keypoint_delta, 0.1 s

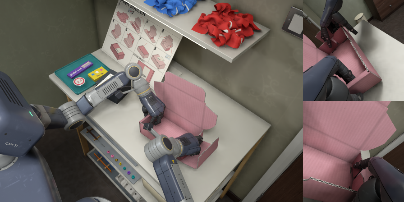R 163 864 503, 15 98 11, 79 -19 58, 96, tips 15 -12 123, 24 106 124, 6 106 125, -10 40 66, -22 39 60. L 43 897 648, 8 99 -9, -70 12 71, 6, tips 16 -23 125, 23 -44 123, 6 -44 125, -10 -43 58, -22 -41 53. Base. Camera 925, 3 76 65, 100 -4 0

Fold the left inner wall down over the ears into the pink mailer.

R500501500t500500500i500500500m501499501r500500500l500500500 L503498497493501506501501501t500501500i501498501m500498500r500499500l500500499 B500500500
